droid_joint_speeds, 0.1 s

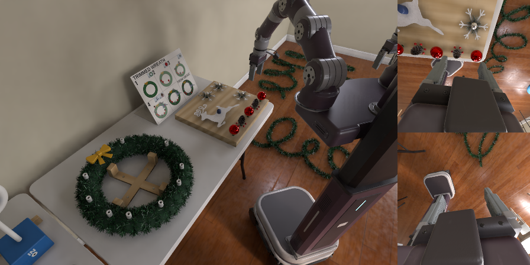R joints 45 12 35 98 0 35 -45, 316 -440 1066, 0 0 -100, 0 -100 0, 94. L joints -4 55 8 79 -1 38 39, 541 154 972, -1 1 -100, 57 -82 -1, 75. Torso joints 830. Base. Camera -489 774 1652, 69 -20 -70, -27 -96 0

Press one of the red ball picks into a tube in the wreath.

[0.00, 0.00, 0.00, 0.00, 0.00, 0.00, 0.00, 0.00, -0.11, 0.15, 0.02, -0.11, -0.02, 0.00, 0.81, 0.20, 0.000, 0.000, 0.000, 0.00]
